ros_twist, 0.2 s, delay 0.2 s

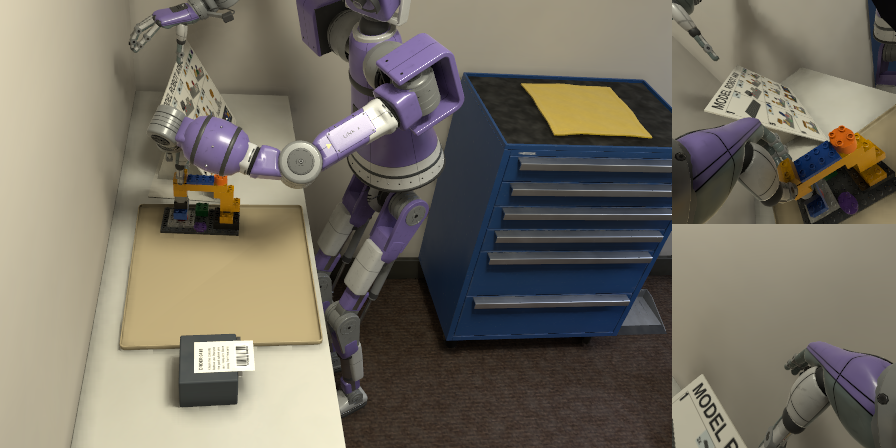R 475 -274 1207, 39 0 -92, 92 0 39, 96, tips 15 -12 123, 21 106 124, 4 106 125, -13 107 122. L 500 -34 1010, 0 0 -100, 38 92 0, 27, tips 15 -25 124, 24 -66 125, 7 -66 125, -10 -43 56. Base. Camera 905 1318 1990, -42 -66 -62, -88 46 11

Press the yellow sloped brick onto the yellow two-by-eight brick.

right_twist: {linear: {x: 0.000, y: 0.000, z: 0.000}, angular: {x: 0.00, y: 0.00, z: 0.00}}
right_gripper: {position: 0.096}
right_thumb: {thumb_x: 0.000, thumb_y: 0.000, thumb_z: 0.000}
right_index: {index_x: 0.000, index_y: 0.000, index_z: 0.000}
right_middle: {middle_x: 0.000, middle_y: 0.000, middle_z: 0.000}
right_ring: {ring_x: 0.000, ring_y: 0.000, ring_z: 0.000}
left_twist: {linear: {x: -0.007, y: 0.010, z: 0.005}, angular: {x: 0.00, y: 0.00, z: 0.00}}
left_gripper: {position: 0.012}
left_thumb: {thumb_x: 0.000, thumb_y: 0.000, thumb_z: 0.000}
left_index: {index_x: 0.000, index_y: 0.000, index_z: 0.000}
left_middle: {middle_x: 0.000, middle_y: 0.000, middle_z: 0.000}
left_ring: {ring_x: 0.000, ring_y: 0.000, ring_z: 0.000}
cmd_vel: {linear: {x: 0.000, y: 0.000}, angular: {z: 0.00}}
